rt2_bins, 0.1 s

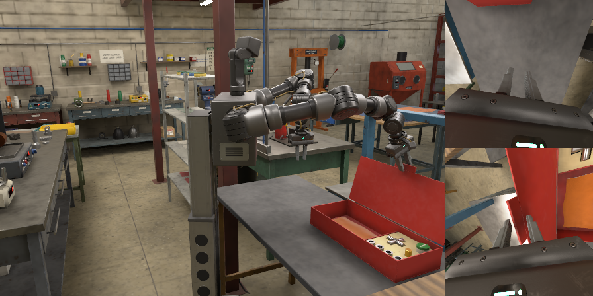R 753 -55 324, 36 19 -91, -82 -41 -41, 32. L 356 216 282, 1 0 -100, -98 -21 -1, 24. Base. Camera 148 -1516 773, -11 96 -25, 99 10 -3

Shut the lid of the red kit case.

0 128 128 128 128 128 128 180 128 128 128 128 128 128 199 128 128 128
